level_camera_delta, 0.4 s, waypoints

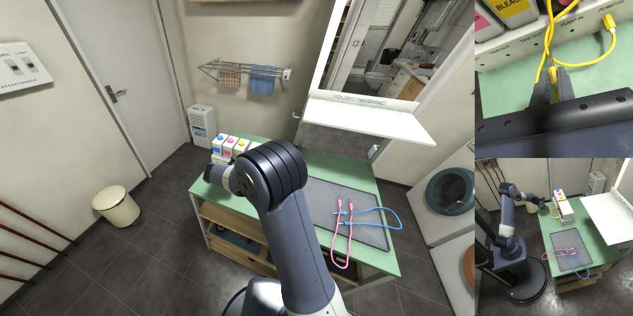R -17 592 519, 30 74 60, 89 0 -45, 14. Base. Camera 671, 0 67 74, 100 0 0

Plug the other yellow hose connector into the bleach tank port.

R491524532502494499486
